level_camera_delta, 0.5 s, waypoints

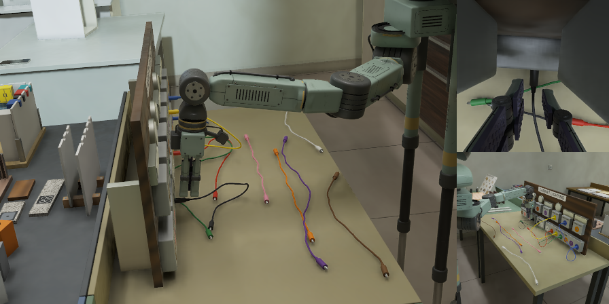R -138 638 1245, -14 99 -3, -16 0 99, 22. Base. Camera 723, -3 41 91, 100 7 0

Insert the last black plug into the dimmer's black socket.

R522469486501433499500 B500499500
